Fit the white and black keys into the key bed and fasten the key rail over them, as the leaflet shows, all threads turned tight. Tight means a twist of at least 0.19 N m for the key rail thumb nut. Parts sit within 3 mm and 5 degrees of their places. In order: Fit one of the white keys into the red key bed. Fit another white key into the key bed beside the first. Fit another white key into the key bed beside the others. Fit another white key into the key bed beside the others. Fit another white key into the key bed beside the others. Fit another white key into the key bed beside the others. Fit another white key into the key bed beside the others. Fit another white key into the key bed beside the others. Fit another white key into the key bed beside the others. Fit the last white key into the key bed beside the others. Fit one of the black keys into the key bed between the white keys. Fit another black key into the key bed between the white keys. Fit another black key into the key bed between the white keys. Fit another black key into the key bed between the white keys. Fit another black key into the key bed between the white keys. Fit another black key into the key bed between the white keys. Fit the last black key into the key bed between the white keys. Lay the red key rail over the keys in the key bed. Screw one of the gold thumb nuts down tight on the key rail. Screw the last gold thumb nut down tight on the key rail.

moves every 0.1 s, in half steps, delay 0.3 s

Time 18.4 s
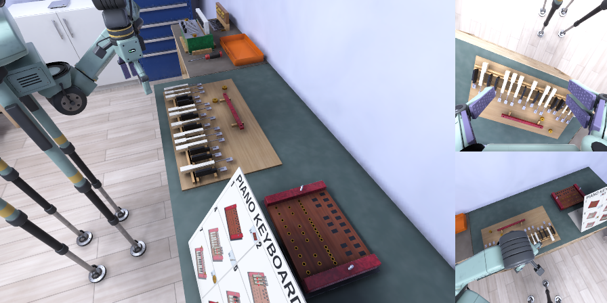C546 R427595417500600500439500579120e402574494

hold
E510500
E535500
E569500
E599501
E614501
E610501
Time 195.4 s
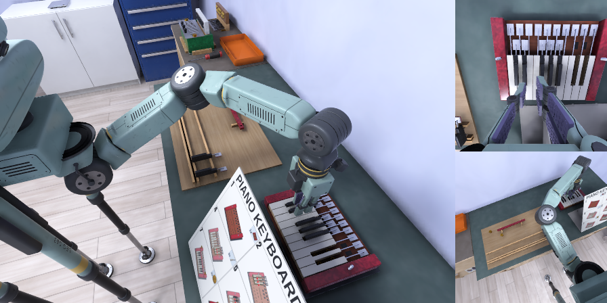C546 R538633333501600500528500404019e473583391

R435500596e427502579
R427500587e422506575
R419502579
R410502574
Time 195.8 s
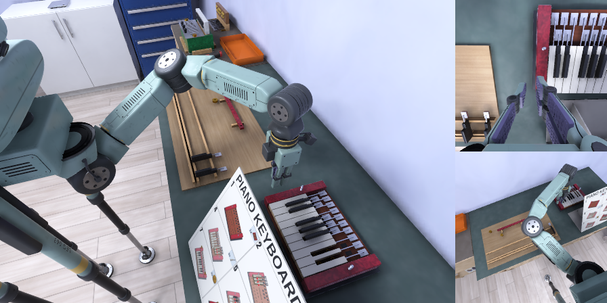C546 R527633354501600500528500404019e459582410

R402500563
R396500555
R395500547
R394500542
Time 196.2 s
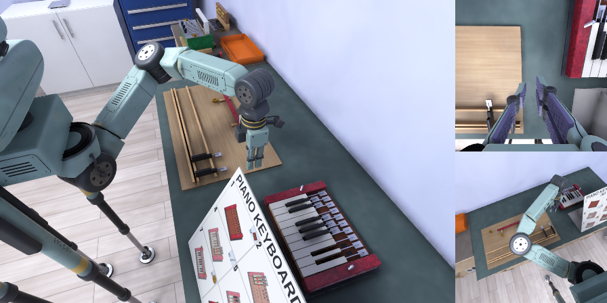C546 R509633370501600500528500404019e442582425

R392500542
R397500541
R410504536
R429512529
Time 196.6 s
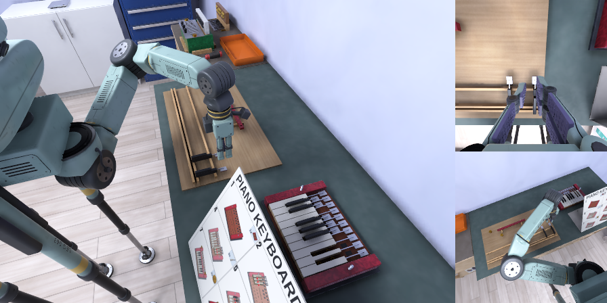C546 R487633380501600500528500404019e419583435

R456520516
R477522508
R489520503
R496514501
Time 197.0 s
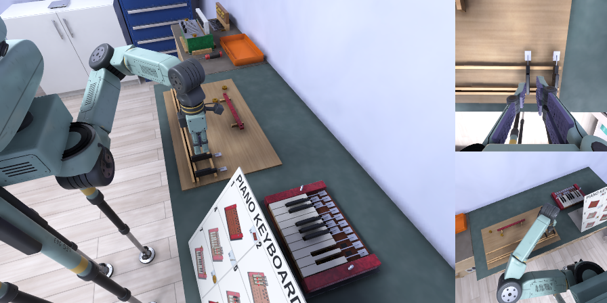C546 R471635387501600500528500404019e399588439

R500510500500498500500
R502506501
R500504500
hold
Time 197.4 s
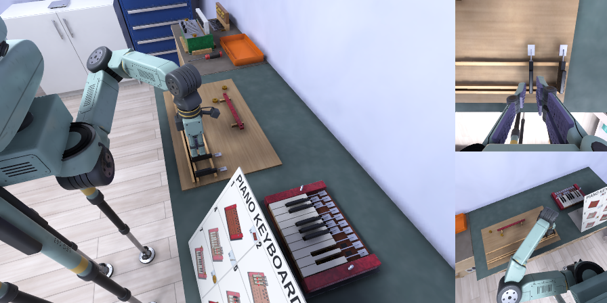C546 R468638388500600500528500404019e396590440

hold
hold
R500512500
R500522500
R501526498
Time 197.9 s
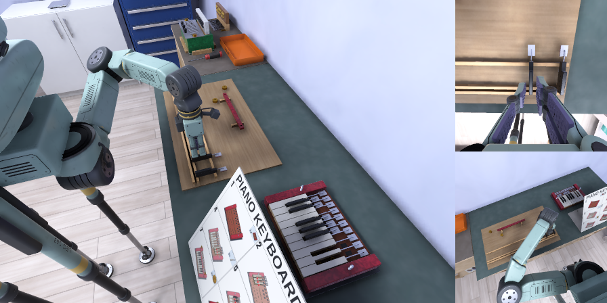C546 R468639388500600500529500404019e396590440

R501518498
R500510500
hold
hold
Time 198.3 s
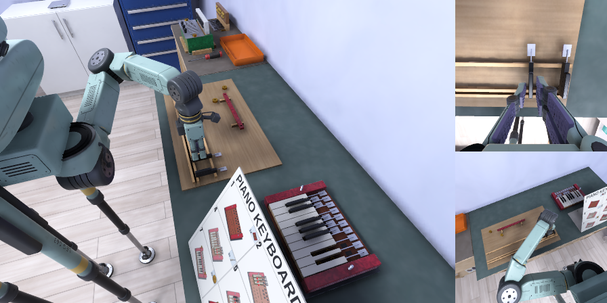C546 R468643387500600500529500404019e396592440

hold
R500500500500500500481
hold
hold
hold
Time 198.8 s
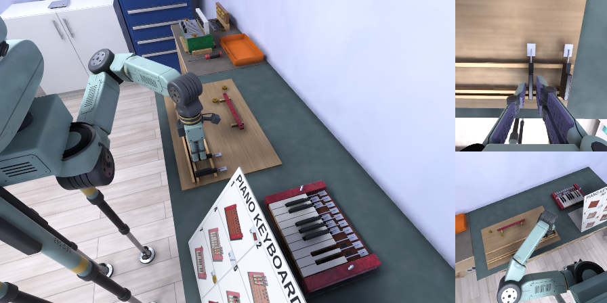C546 R468644388500600500529500404019e396592441

hold
hold
hold
hold
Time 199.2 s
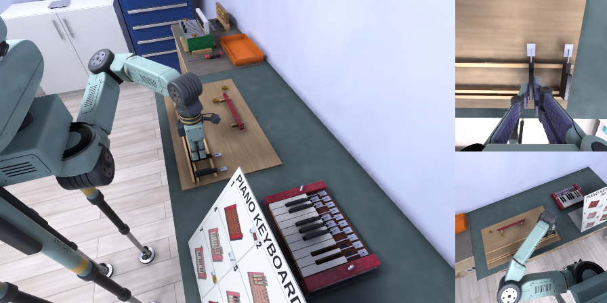C546 R468644388500600500529500404008e396592441

R500490500
R500470500e505494497
R507446498
R518422497
